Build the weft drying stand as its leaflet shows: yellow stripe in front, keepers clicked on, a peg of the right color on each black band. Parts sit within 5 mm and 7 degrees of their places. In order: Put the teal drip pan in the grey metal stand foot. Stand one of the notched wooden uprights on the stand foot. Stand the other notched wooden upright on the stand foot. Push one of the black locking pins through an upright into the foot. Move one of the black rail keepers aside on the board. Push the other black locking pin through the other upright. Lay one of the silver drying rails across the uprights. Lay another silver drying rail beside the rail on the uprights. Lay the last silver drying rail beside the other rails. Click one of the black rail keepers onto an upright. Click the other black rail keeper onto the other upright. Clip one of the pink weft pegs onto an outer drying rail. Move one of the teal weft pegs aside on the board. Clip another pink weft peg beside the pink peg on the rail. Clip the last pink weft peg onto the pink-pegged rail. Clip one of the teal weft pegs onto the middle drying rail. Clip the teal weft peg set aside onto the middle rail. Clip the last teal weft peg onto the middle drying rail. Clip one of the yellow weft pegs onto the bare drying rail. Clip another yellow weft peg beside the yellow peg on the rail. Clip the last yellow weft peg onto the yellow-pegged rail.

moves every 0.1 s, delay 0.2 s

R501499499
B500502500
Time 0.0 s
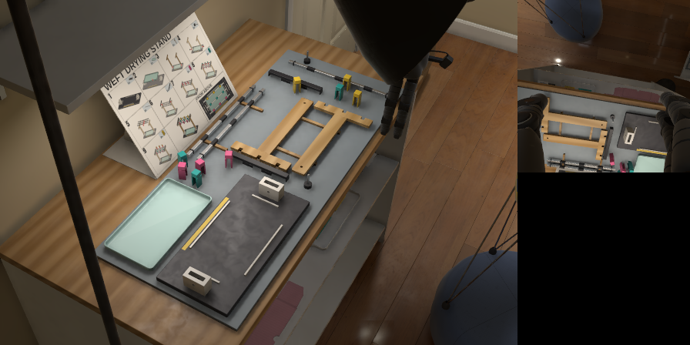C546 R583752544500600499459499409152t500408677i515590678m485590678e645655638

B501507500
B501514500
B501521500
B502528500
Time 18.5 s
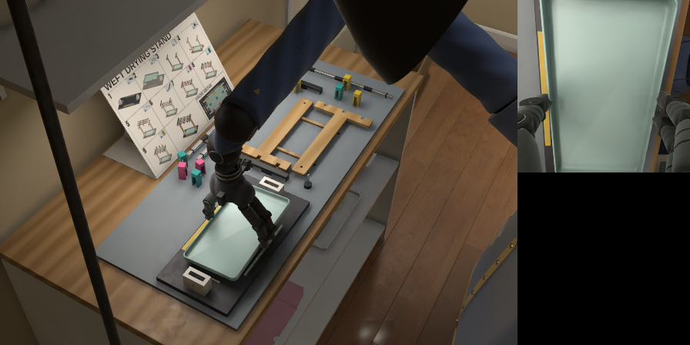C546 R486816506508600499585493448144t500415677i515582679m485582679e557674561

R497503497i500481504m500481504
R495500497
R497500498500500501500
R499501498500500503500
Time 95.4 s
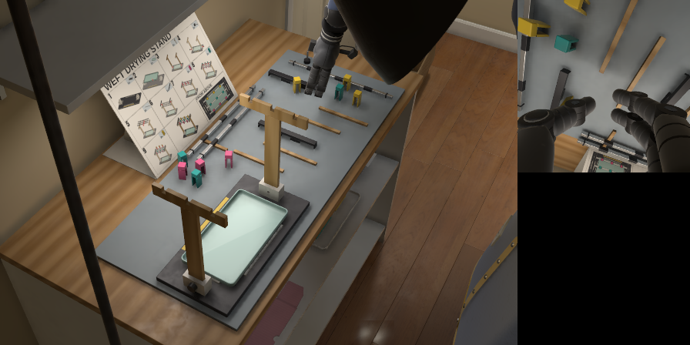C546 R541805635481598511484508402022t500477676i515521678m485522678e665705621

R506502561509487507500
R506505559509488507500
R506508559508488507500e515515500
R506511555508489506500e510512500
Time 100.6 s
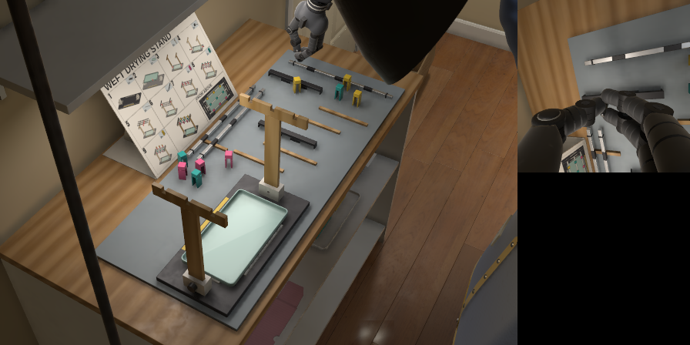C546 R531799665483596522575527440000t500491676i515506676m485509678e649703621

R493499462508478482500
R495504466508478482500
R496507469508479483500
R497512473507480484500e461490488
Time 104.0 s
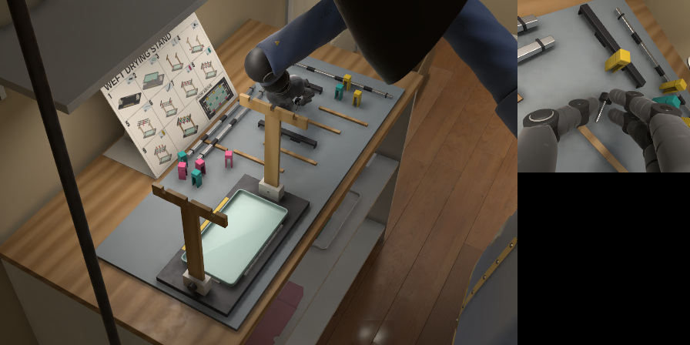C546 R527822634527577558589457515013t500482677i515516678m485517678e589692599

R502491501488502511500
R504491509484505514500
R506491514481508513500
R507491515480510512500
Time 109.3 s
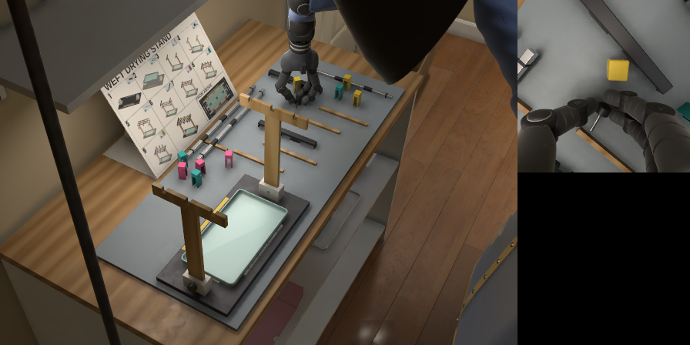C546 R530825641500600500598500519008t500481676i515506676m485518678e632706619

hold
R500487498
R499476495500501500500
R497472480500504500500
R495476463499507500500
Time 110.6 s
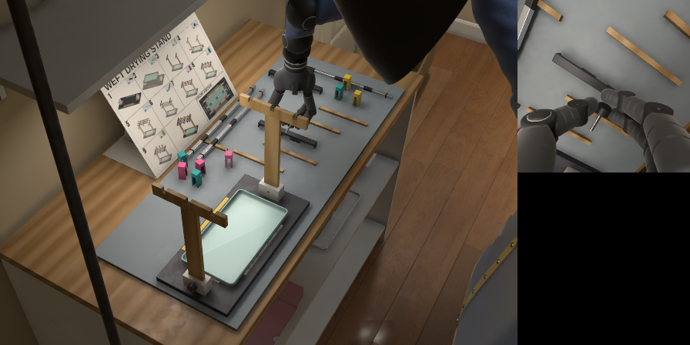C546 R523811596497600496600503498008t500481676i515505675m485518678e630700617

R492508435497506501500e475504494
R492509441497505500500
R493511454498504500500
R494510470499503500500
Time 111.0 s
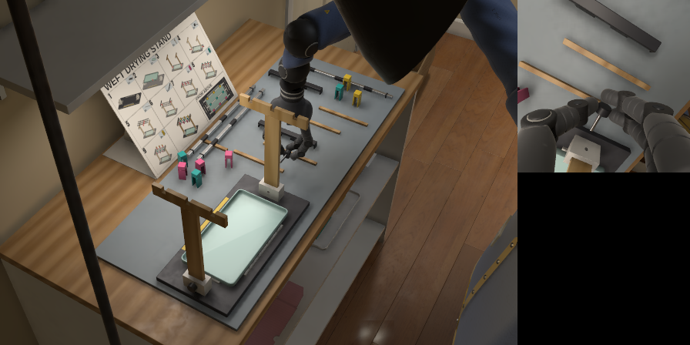C546 R518815566496600494599503488008t500481676i515505675m485518678e616700614

R497506485
R499501494
R501499498499500501500
hold
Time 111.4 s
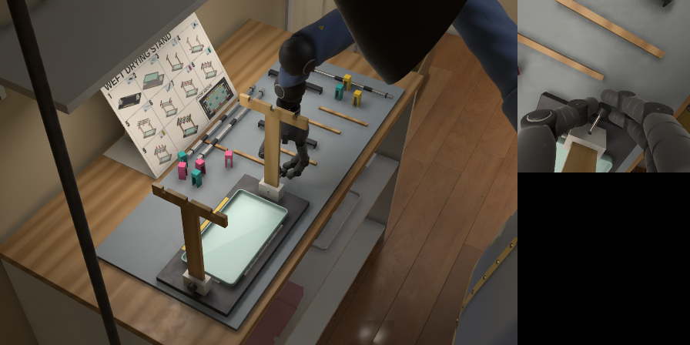C546 R516818558496600494599503485008t500481676i515505675m485518678e611701612

R500499499
hold
hold
hold
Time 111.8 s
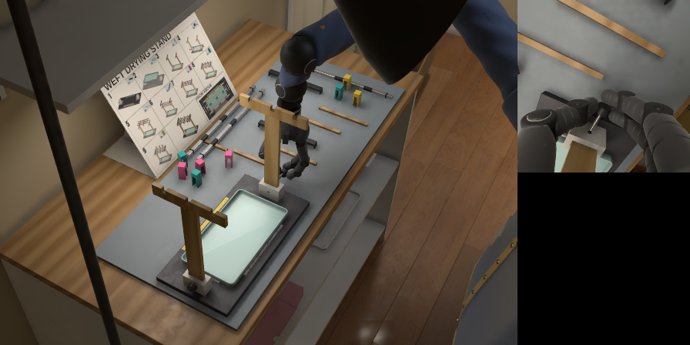C546 R516818558496600493599503485008t500481676i515505675m485518678e611702613

hold
R501499499
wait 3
R500499498
R499500497500499500500
R498500496500498500500
R498500496500498500500
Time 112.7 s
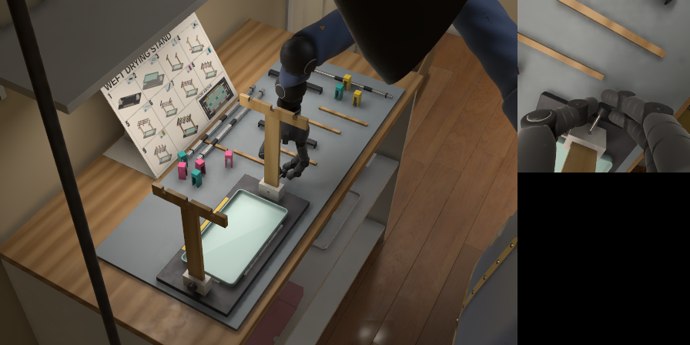C546 R516819558496600493599503485008t500481676i515505675m485518678e611702613

R499500496
R500500497
R500499497
R500499497
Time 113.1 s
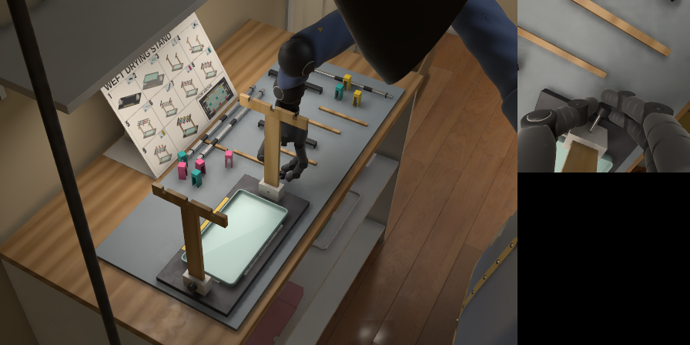C546 R515819557496600493599503488008t500481676i515505675m485518678e610702612

R500499497
R500499497
R499499497
hold
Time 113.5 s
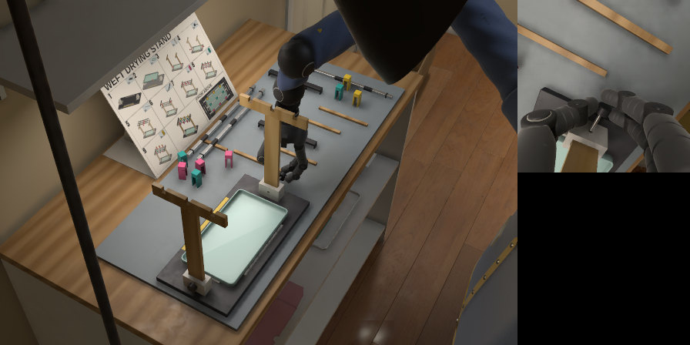C546 R515820556496600493599503488008t500481676i515505675m485518678e609702612

R500499497
R500498497
R499498497500499501500
R499498497499499501500
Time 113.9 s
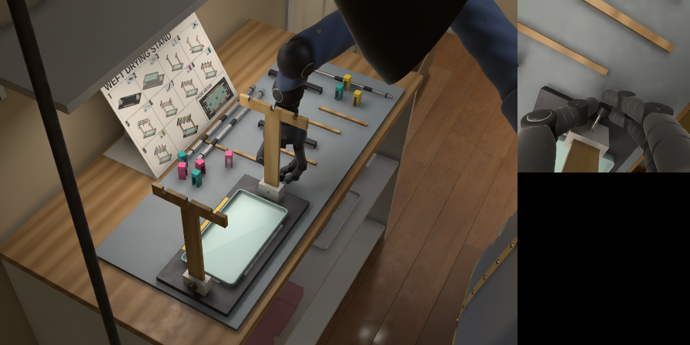C546 R515820556496600493599503488008t500481676i515505675m485518678e608702612

R499498496498500501500
R499498495496501502500
R498498495495500503500
R498498495495500504500e513506506
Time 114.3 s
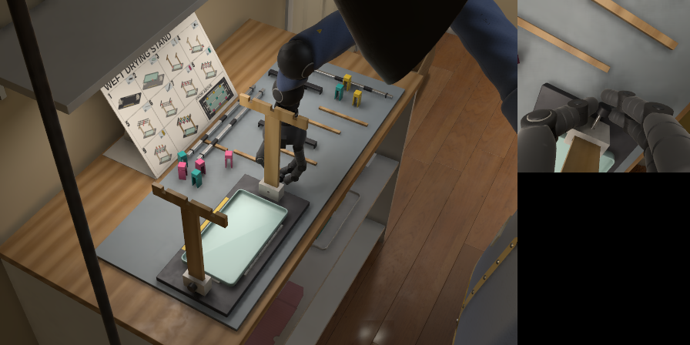C546 R514820555495599491599504488008t500481676i515505675m485518678e609703612

R498498495495500503500
R499498496497500502500
R500498498
hold
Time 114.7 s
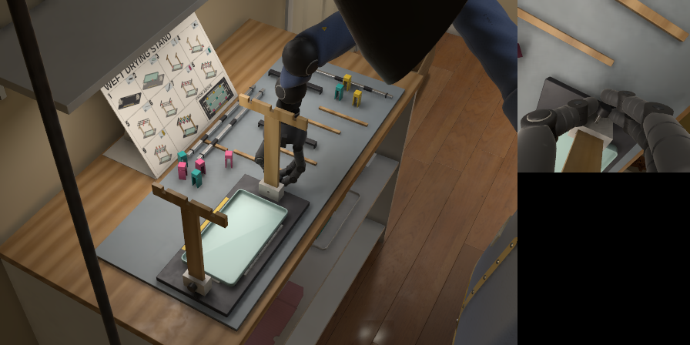C546 R513819553490598484599508487008t500481676i515505675m485518678e614705614

hold
Rt500503499m500495498
Rt500501500m500499500
Rt500499500i500501500m500501500
Rt500497500i500503500m500503500
Rt500496500i500505500m500504500
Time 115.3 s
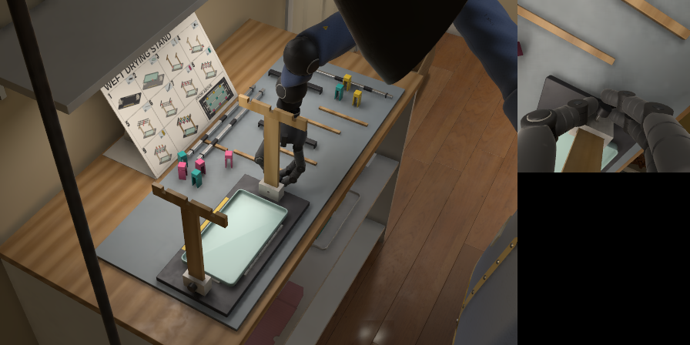C546 R513819553490598484599508487009t500481676i515505675m485518678e614705615

Rt500496500i500505500m500504500
Rt500498500i500511501m500501500
Ri500512502
Ri500510502
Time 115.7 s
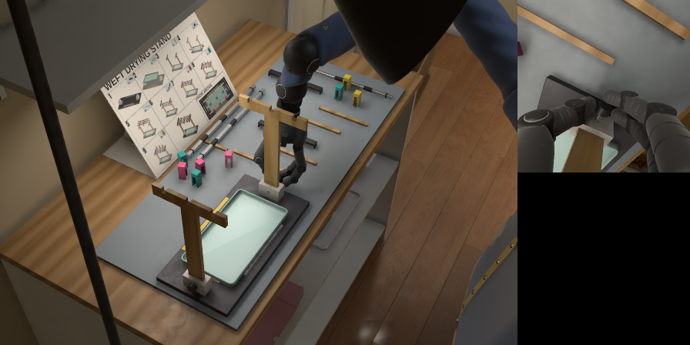C546 R513819553490598483599508487017t500476676i515510675m485523678e614705615

Ri500506502
hold
hold
R501499499i500501500
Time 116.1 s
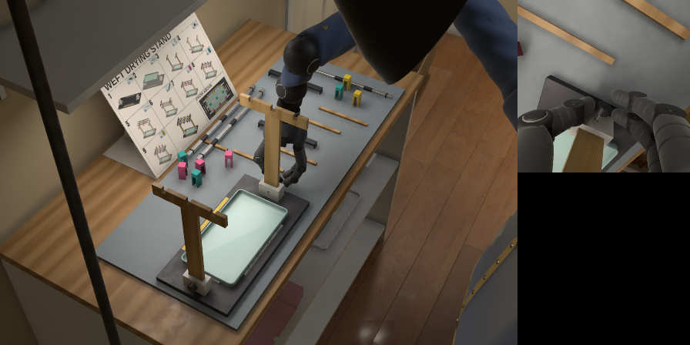C546 R513819553490598483599508487023t500476676i515521678m485522678e614705615

R502498501
R503498503
R503498504
R503499504
R503499503
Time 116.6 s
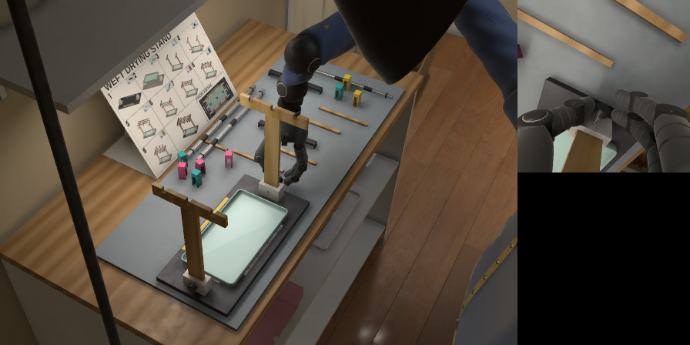C546 R514819554490598483599508488024t500476676i515522678m485522678e616705615

R503498503
R503498503
R502499503
R499499503499500501500
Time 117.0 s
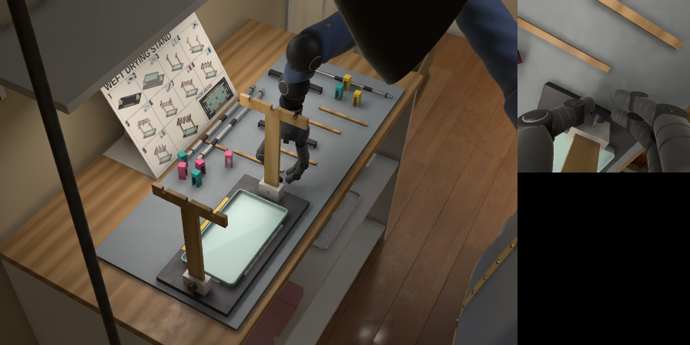C546 R515819556490598483599508487024t500476676i515522678m485522678e617706616

R497499503498500501500
R496499502498500501500
R496500501498500501500
R496500502498500502500
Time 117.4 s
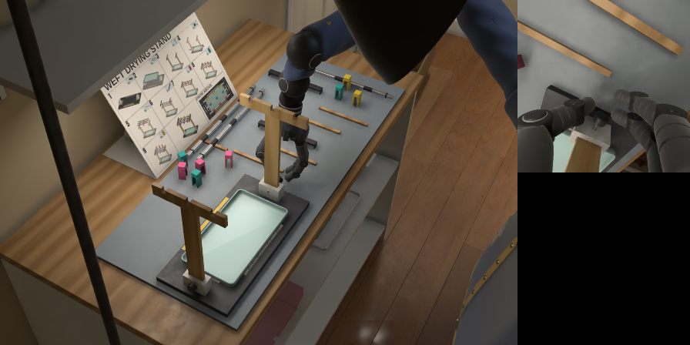C546 R514819558489598481599509487024t500476676i515522678m485522678e619707616

R496499503498500502500
R495499502498500501500
R495499501498500501500
R495499501498500502500
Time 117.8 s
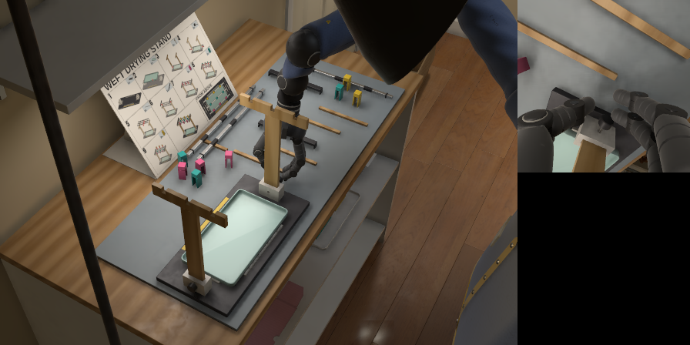C546 R512820559487597479599511487024t500476676i515522678m485522678e620708617

R496499500
R498499497
R498498495500500500500
R498498494
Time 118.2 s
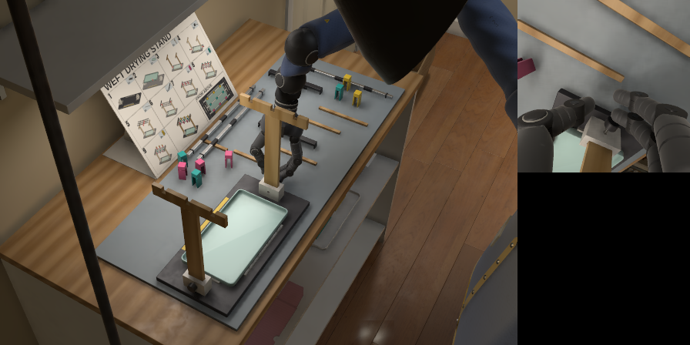C546 R510820560485596476598512487024t500476676i515522678m485522678e621710618

R498498495
R498498495
R498497494
R498498494
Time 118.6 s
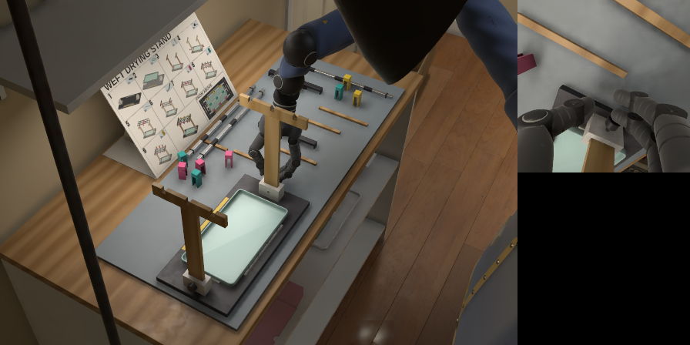C546 R509820558485596476598512487024t500476676i515522678m485522678e619710617

R498499494
R497499494
R498498495e497498499
hold
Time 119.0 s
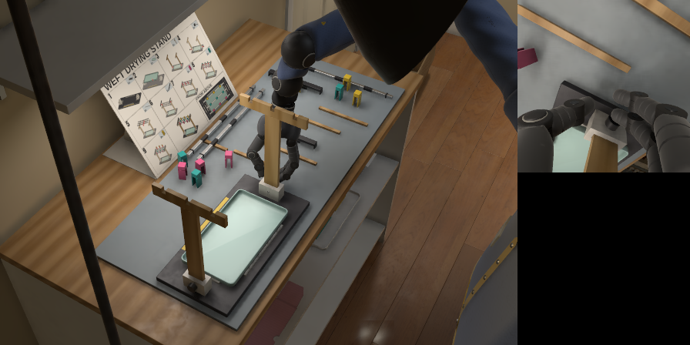C546 R508820556485596476598512487024t500476676i515522678m485522678e617710617

hold
R500499498m500501500
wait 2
R504497505
R508494512
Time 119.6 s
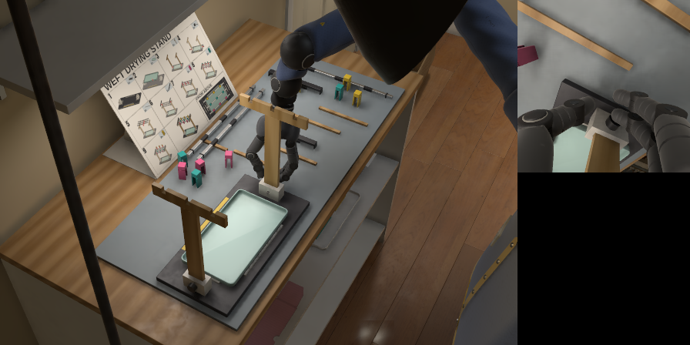C546 R507820555485596476598512487024t500476676i515522678m485523678e617709616

R512489517
R513486519
R511488518
R509492514
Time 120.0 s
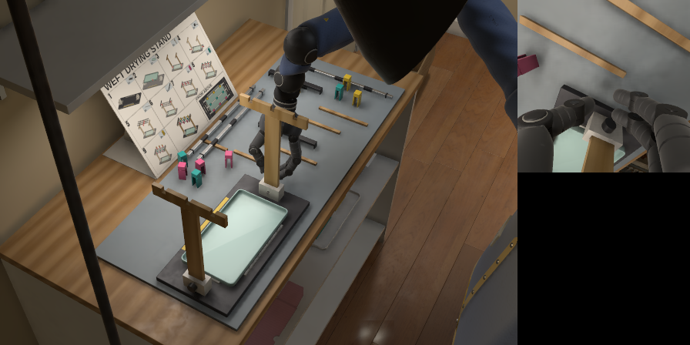C546 R510818560485596476598512487024t500476676i515522678m485523678e622709618

R505496507
hold
hold
hold
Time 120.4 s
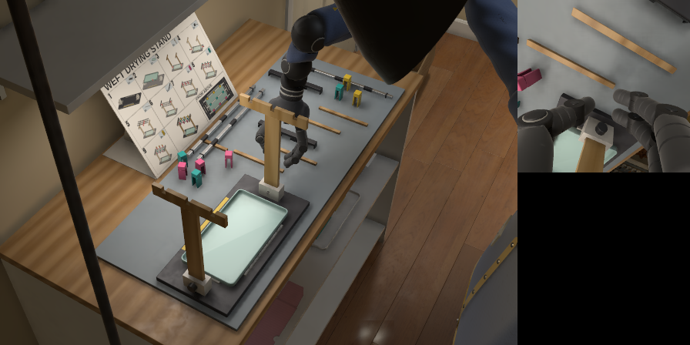C546 R514814566485596476598512487024t500476676i515522678m485523678e628708619

Rt500496502i500504501m500503501
Rt500482506i500520505m500519505
Rt500456506i500544505m500543505
Rt500442500i500552501m500552501
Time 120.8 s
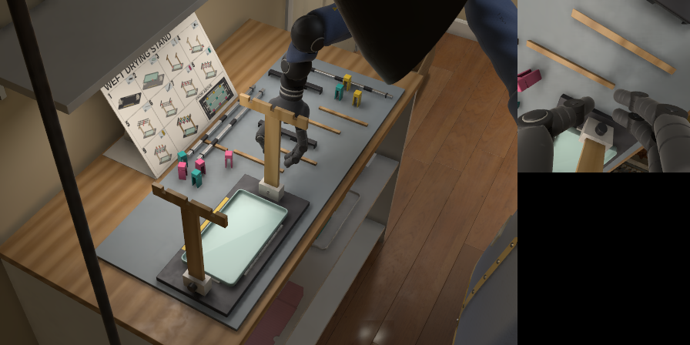C546 R514814566485596476598512487028t500474677i515524679m485525679e628708619

Rt500451495i500548495m500548495
Rt500475495i500530494m500530494
Rt500487496
hold
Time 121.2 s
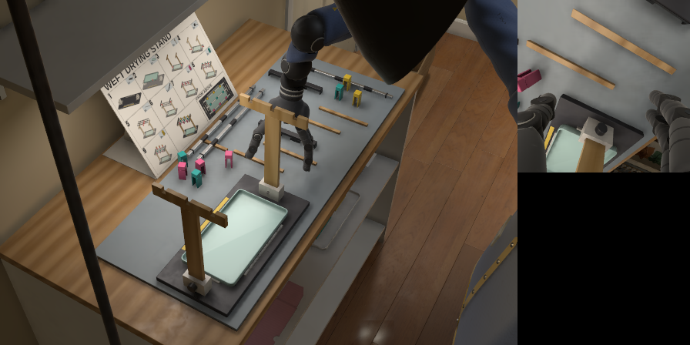C546 R514814566485596476598512487145t500414679i515581681m485581681e628708619

Rt500496498
R501497503501499500500t500509500i500492500m500492500
R503494510502495501500t500513500i500488500m500489500e505495500
R504493516503493501500i500489500m500489500
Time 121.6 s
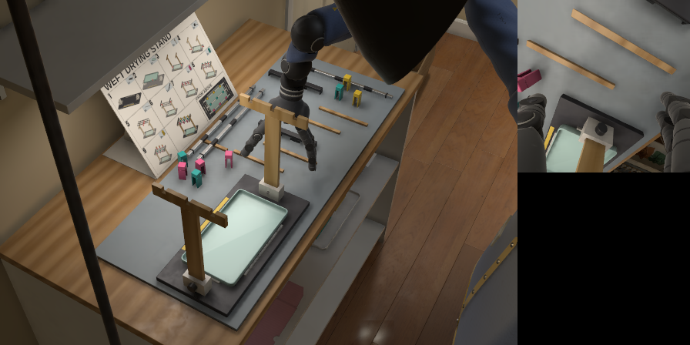C546 R514814566485596476598512487152t500407677i515590678m485590678e628708619

R506493519503494501500t500509499i500490499m500490499
R507495521502495501500t500507499i500490499m500490499
R507495522502496501500t500507500i500489500m500489500
R506496522502496500500t500507500i500488500m500488500
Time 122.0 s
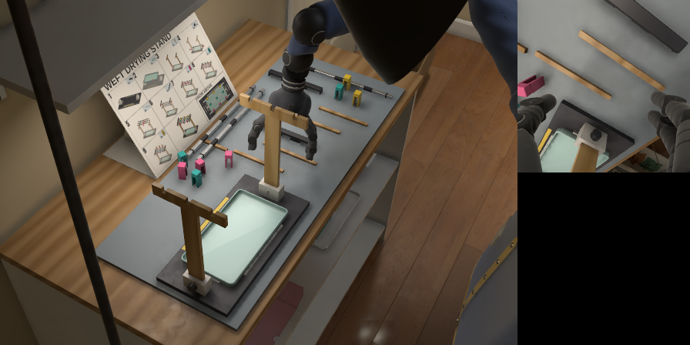C546 R516812575486597479599514497127t500423677i515572678m485573678e632706619

R506496521502496500500t500507500i500488500m500488500
R507496521503495500500t500508500i500488500m500488500e508498501
R508496522503495501500t500508500i500488500m500488500e507497500
R507496522503495501500t500509500i500488500m500488500
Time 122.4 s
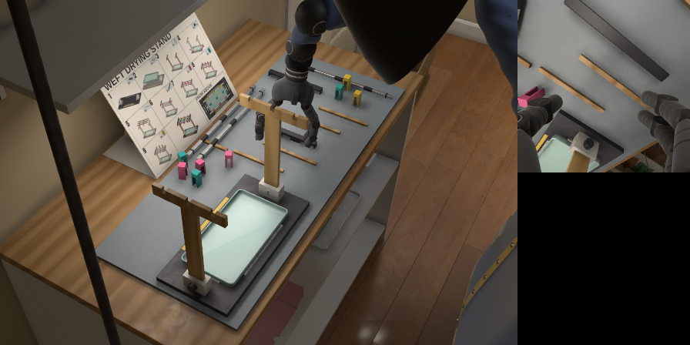C546 R518811584486597480599515502107t500431677i515560678m485560678e635706620

R507496521502496500500t500509500i500488495m500488495
R507497522502496500500t500509500i500488489m500488489
R507497522503495501500t500509500i500487483m500487483
R508497521503495501500t500509500i500489487m500489487
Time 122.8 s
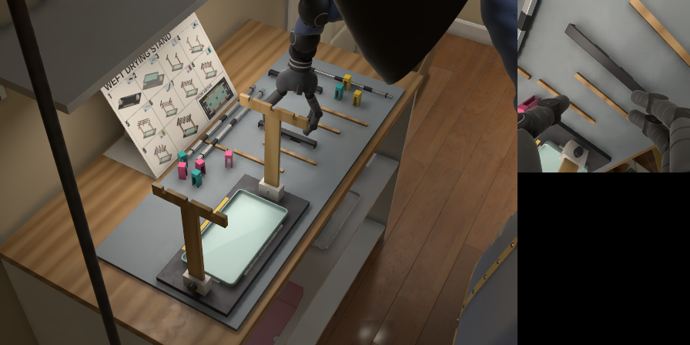C546 R521810594487597482598515510081t500441677i515544675m485545675e639705620

R508496521502495500500t500511493i500490493m500490493
R507496521502495500500t500512488i500490498m500490498e504498500
R507497522503495500500t500512484i500487499m500487499e504497500
R508498522503495500500t500512488m500489500e504498500
